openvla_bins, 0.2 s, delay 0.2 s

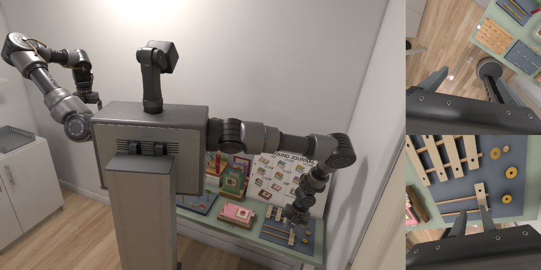R 414 447 1219, -16 86 49, 90 33 -28, 30. L -571 -97 1286, -3 89 45, 100 6 -6, 110. Base. Camera 1797, 3 -89 -45

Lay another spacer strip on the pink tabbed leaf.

129 129 128 127 129 126 70 128 128 128 128 128 128 255 128 128 128
